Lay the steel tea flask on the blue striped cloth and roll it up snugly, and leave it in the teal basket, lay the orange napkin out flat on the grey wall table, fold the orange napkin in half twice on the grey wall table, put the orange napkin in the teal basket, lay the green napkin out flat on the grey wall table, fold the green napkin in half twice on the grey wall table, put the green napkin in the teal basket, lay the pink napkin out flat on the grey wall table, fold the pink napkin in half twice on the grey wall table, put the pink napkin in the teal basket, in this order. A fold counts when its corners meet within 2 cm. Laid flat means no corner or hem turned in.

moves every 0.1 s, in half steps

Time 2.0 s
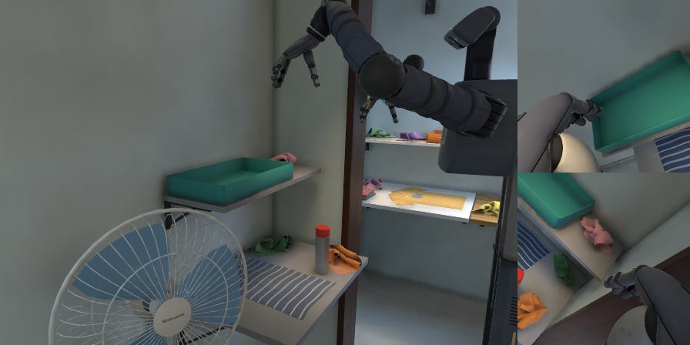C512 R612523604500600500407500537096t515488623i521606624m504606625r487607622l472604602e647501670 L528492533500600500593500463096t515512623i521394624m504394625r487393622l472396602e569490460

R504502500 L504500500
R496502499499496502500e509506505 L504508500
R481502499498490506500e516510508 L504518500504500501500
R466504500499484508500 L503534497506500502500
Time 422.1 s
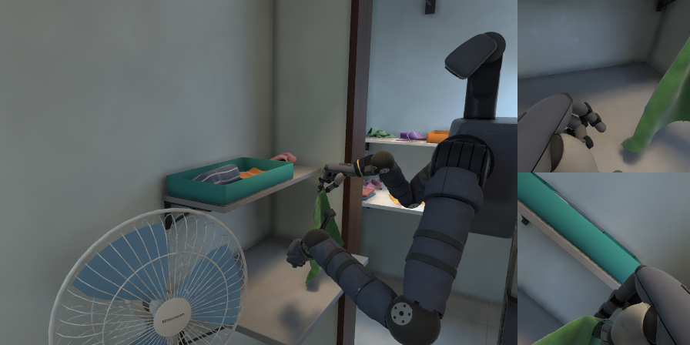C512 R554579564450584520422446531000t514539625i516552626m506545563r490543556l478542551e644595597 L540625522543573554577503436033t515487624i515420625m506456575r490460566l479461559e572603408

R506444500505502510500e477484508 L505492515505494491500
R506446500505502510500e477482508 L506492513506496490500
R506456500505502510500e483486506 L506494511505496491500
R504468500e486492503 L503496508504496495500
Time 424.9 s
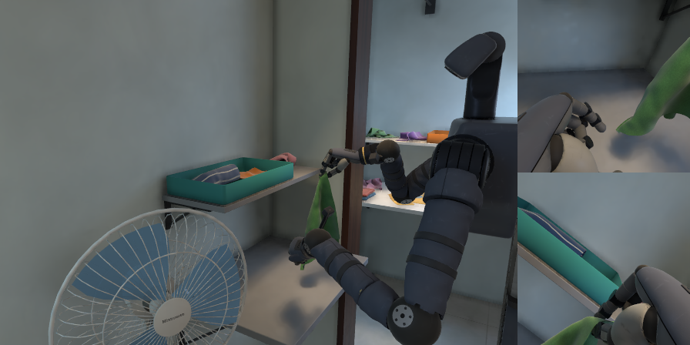C512 R555567564443579524427439530000t514539625i516552626m506545563r490543556l478542551e639591599 L541623525545567559579500439033t515487624i515420625m506456575r490460566l479461559e574605410

hold
hold
hold
hold
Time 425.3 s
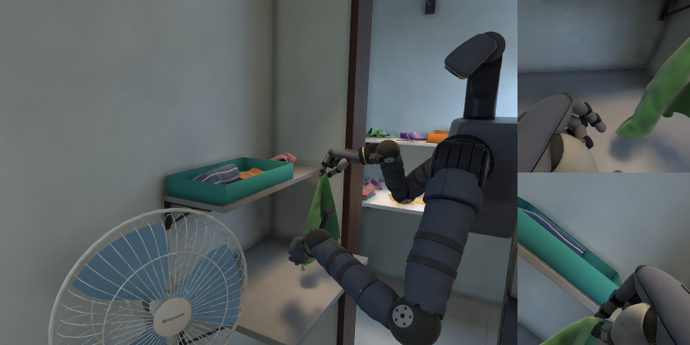C512 R555567564443579524427439530000t514539625i516552626m506545563r490543556l478542551e639591599 L541623525545567559579500439033t515487624i515420625m506456575r490460566l479461559e574605410

hold
hold
hold
hold
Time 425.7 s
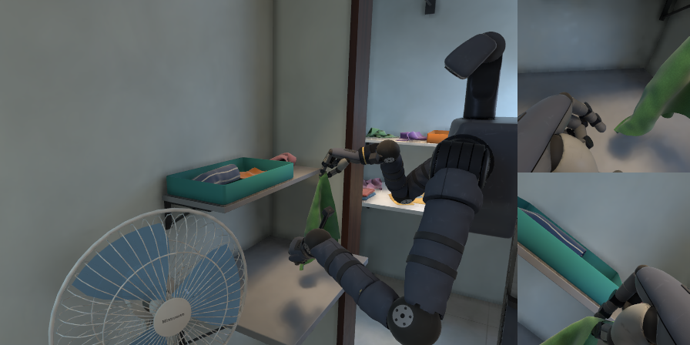C512 R555567564443579524427439530000t514539625i516552626m506545563r490543556l478542551e639591599 L541623525545567559579500439033t515487624i515420625m506456575r490460566l479461559e574605410

hold
hold
hold
hold
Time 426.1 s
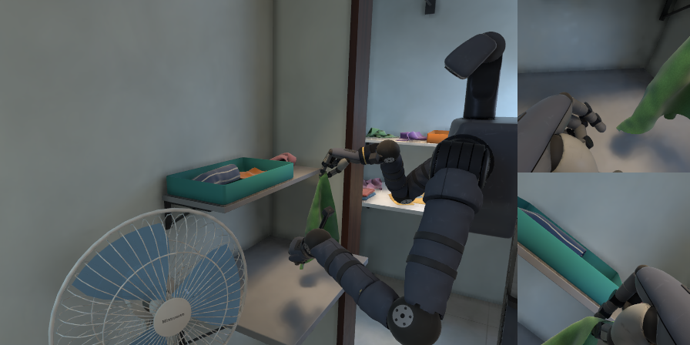C512 R555567564443579524427439530000t514539625i516552626m506545563r490543556l478542551e639591599 L541623525545567559579500439033t515487624i515420625m506456575r490460566l479461559e574605410

hold
hold
hold
hold
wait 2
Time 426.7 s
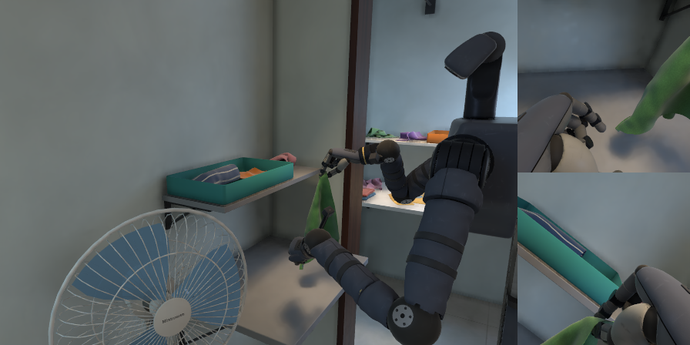C512 R555567564443579524427439530000t514539625i516552626m506545563r490543556l478542551e639591599 L541623525545567559579500439033t515487624i515420625m506456575r490460566l479461559e574605410

hold
hold
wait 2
L501500498
R497500497500502500500 L505500493502494501500
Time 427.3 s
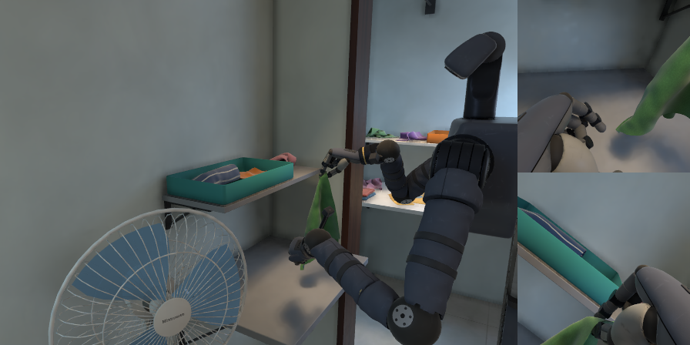C512 R555567564443579524427439530000t514539625i516552626m506545563r490543556l478542551e639591599 L541623525545567559579500439033t515487624i515420625m506456575r490460566l479461559e574605410

R490500492501504503500 L509498488503486499500t500498500i500501500
R485502490501506503500 L514498482504478500500t500499500
R479502488501508503500 L518498477504472500500
R478504485501508503500 L519498478504470500500
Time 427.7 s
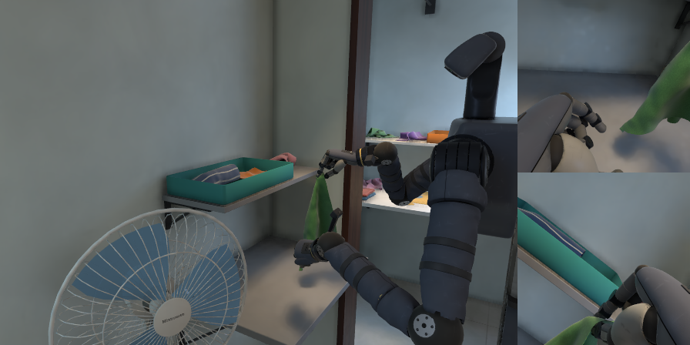C512 R552567562443578527430437533000t514539625i516552626m506545563r490543556l478542551e634593595 L544623521536565567588501452032t515486624i515421625m506456575r490460566l479461559e585608407

R478504485501508503500 L520498482507468498500t500499500i500501500
R477504487499508502500 L518498486507468498500t500495500i500505500m500500499r500500499l500500499
R478504485500508500500 L518500488506470500500t500498500i500501500m500500499r499500500l500500501
R476504484502508501500 L517500489506470500500t500496500i500504500r500500499l500501500
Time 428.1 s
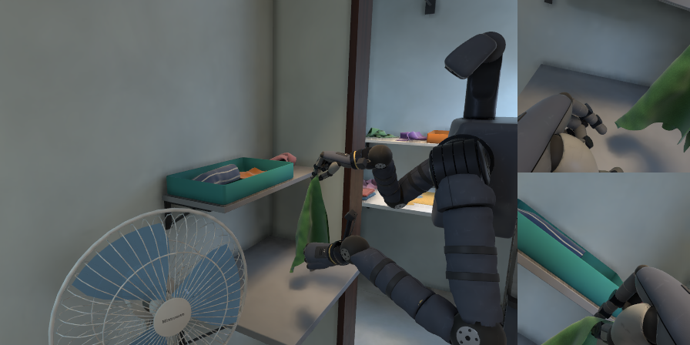C512 R547568559444577530432436537000t514539625i516552626m506545563r490543556l478542551e628594590 L547622518519561577597503475028t515483624i515424625m506456574r490460566l479461559e607612410

R476504484501508503500 L517502494505468498500t500501500i500499500m500500501r500500501l500500501
R476504484501510503500 L518502498507468498500e601504548
R476504484501510503500e470496478 L520502504509468499500t500501500i500499500e591494542
R475506482501510503500e472494478 L523502507509470499500e591488548
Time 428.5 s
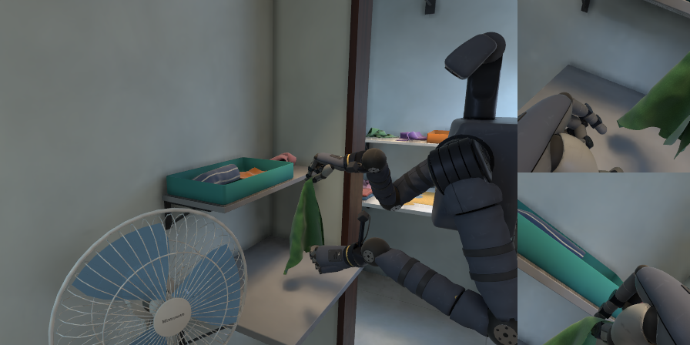C512 R541569556445576535436435541000t514539625i517552626m506545563r490543556l478542551e621593585 L550622518500557582600502499028t515483624i515423625m506456575r490460567l479461560e629613420

R479506483501510503500 L522502511507472498500e583484552
R487502490 L514500508504482500500e529492513
Le469504469
L500500500e439508448
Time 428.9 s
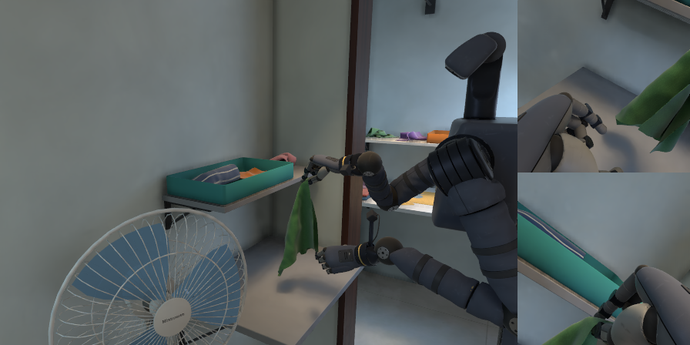C512 R539570554446575538439434544000t514539625i517552626m506545563r490543556l478542551e618593581 L553622519488554584599502513028t515483624i515423625m506456575r490460567l479461560e636612422

Le428504448
Le423500451
Le417498453
Le413494458
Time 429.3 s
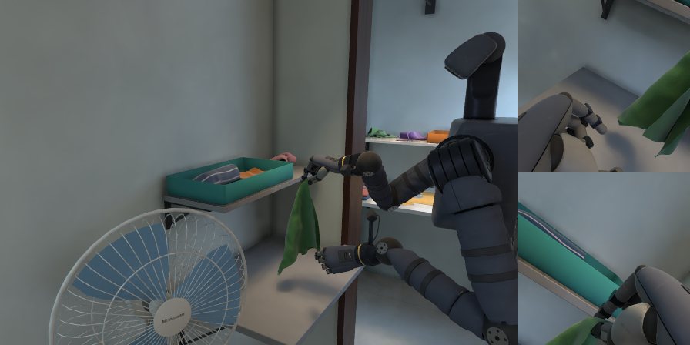C512 R538570554446575538439434544000t514539625i517552626m506545563r490543556l478542551e618593581 L553622519488554584599502513028t515483624i515423625m506456575r490460567l479461560e620612411

Le411490463
R493502495502504501500 L504500506503492499500e458498492
R483506489502508501500 L516502515505480498500
R484504487502508501500 L523500518506478500500
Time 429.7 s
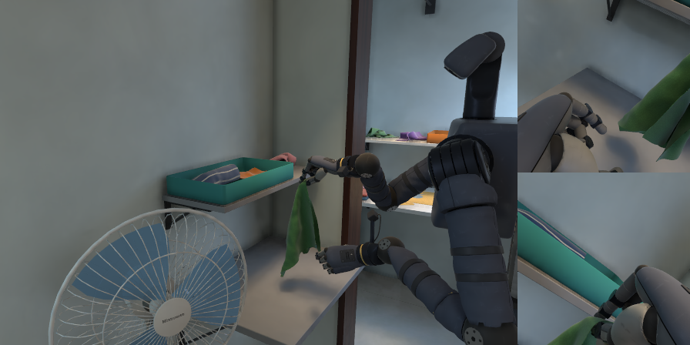C512 R536571552447575540440434545000t514539625i517552626m506545563r490543556l478542551e616593579 L554622521483552584598501520028t515483624i515423625m506456575r490460567l479461560e613612410

R489502489501506503500 L519500516504482500500
R492502493499504502500 L509500510503488499500
hold
L500502500
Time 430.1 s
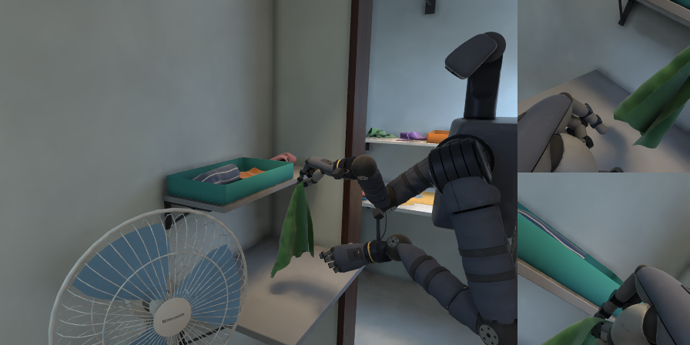C512 R535571551448574542443433547000t514539625i517552626m506545563r490543556l478542551e614593577 L556622523475550583596500529028t515483624i515423625m506456575r490460567l479461560e622614417

hold
hold
hold
hold
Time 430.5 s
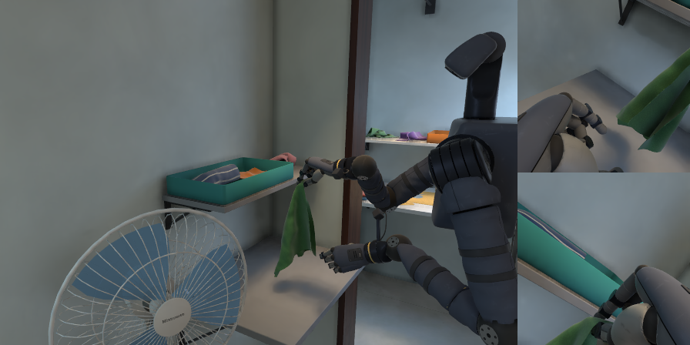C512 R535571551448574542442433547000t514539625i517552626m506545563r490543556l478542551e614593577 L557622523475550583596500529028t515483624i515423625m506456575r490460567l479461560e622614417

hold
hold
hold
hold
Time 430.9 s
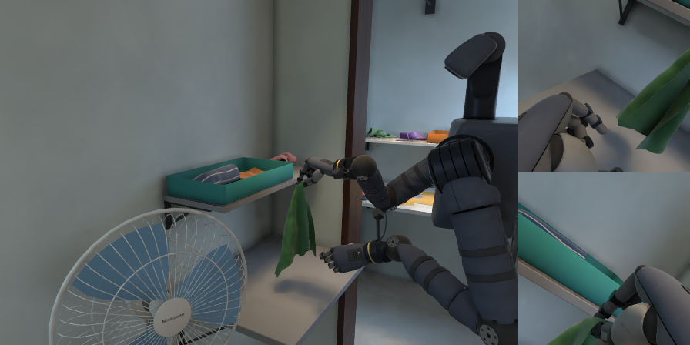C512 R535571551448574542442433547000t514539625i517552626m506545563r490543556l478542551e614593577 L557622523475550583596500529028t515483624i515423625m506456575r490460567l479461560e622614417

hold
hold
hold
hold
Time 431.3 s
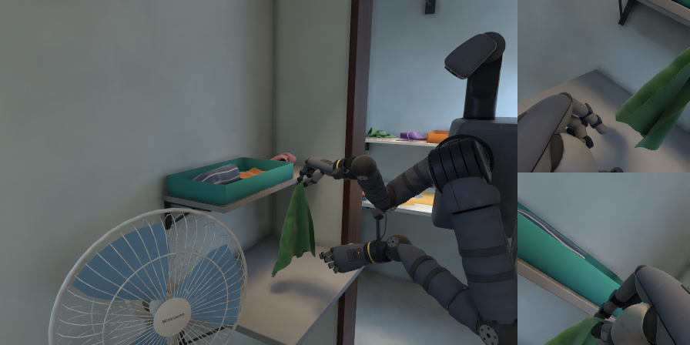C512 R535571551448574542442433547000t514539625i517552626m506545563r490543556l478542551e614593577 L556622523475550583596500529028t515483624i515423625m506456575r490460567l479461560e622614417

hold
hold
hold
hold
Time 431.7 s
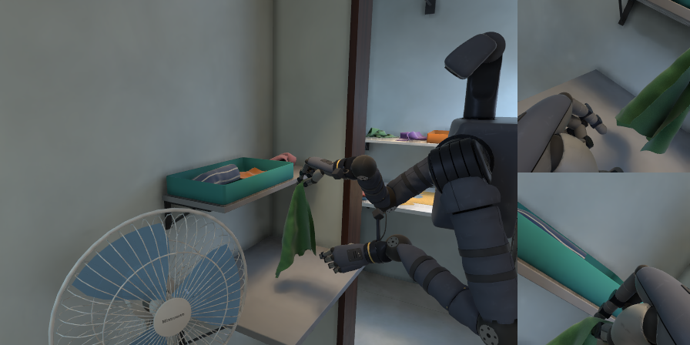C512 R535571551448574542442433547000t514539625i517552626m506545563r490543556l478542551e614593577 L556622523475550583596500529028t515483624i515423625m506456575r490460567l479461560e622614417

hold
hold
hold
hold
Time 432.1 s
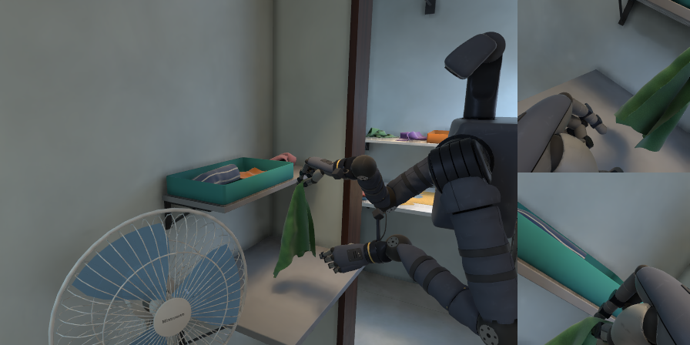C512 R535571551448574542442433547000t514539625i517552626m506545563r490543556l478542551e614593577 L557622523475550583596500529028t515483624i515423625m506456575r490460567l479461560e622614417

hold
hold
hold
hold
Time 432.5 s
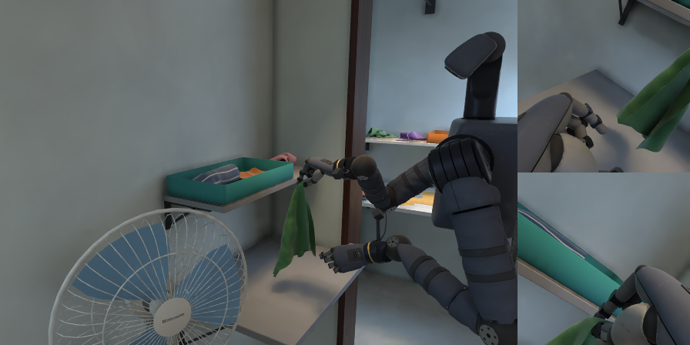C512 R535571551448574542442433547000t514539625i517552626m506545563r490543556l478542551e614593577 L557622523475550583596500529028t515483624i515423625m506456575r490460567l479461560e622614417

hold
hold
hold
hold
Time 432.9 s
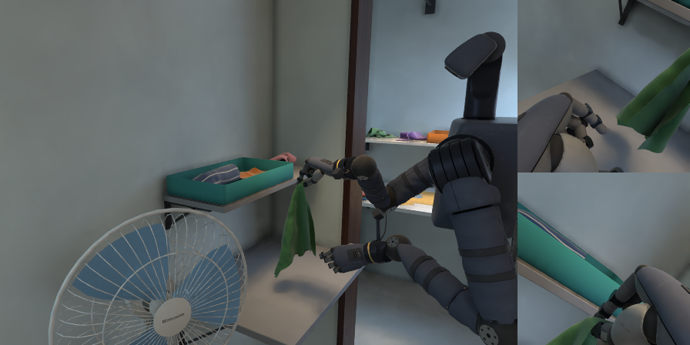C512 R535571551448574542442433547000t514539625i517552626m506545563r490543556l478542551e614593577 L557622523475550583596500529028t515483624i515423625m506456575r490460567l479461560e622614417

hold
hold
hold
hold
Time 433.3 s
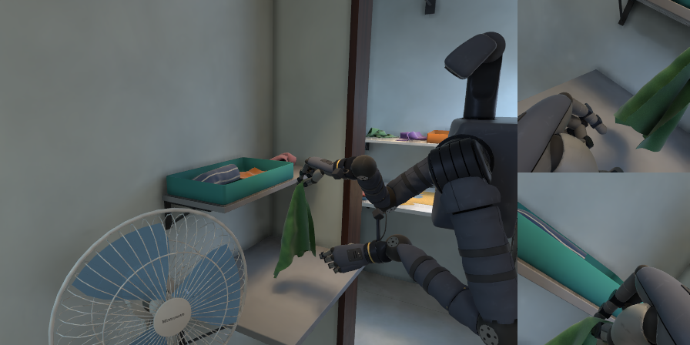C512 R535571551448574542442433547000t514539625i517552626m506545563r490543556l478542551e614593577 L557622523475550583596500529028t515483624i515423625m506456575r490460567l479461560e622614417

hold
L493494495500504500500
L487488490501510498500
L477480487501518496500
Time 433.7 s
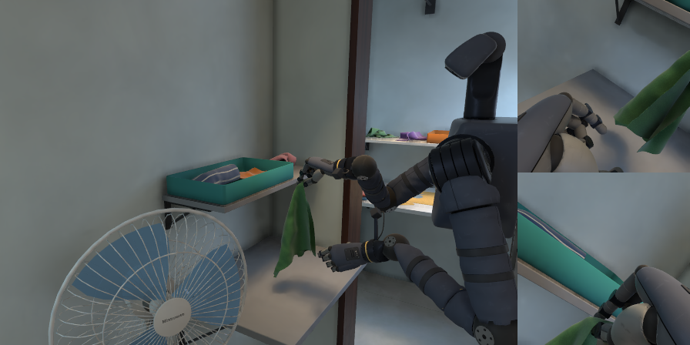C512 R535571551448574542442433547000t514539625i517552626m506545563r490543556l478542551e614593577 L555621522480550584597499524028t515483624i515423625m506456575r490460567l479461560e619613414

L470476484500524496500
R498500499 L468474490500528496500e390476446
L471474497502528494500t500498500i500501500r500500499e385468453
L473476504500528494500t500499500e391462466
